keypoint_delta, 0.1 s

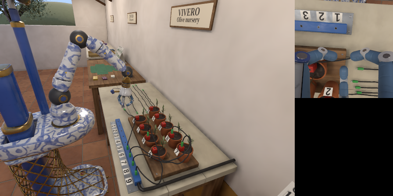R -150 547 950, -10 99 -7, 10 9 99, 30, tips 0 -23 133, 20 11 133, -20 11 132. Base. Camera 680, 1 45 89, 100 -3 0

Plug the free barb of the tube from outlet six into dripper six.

R485503537538505507502500514t500500500i501501500m499500500 B500500500
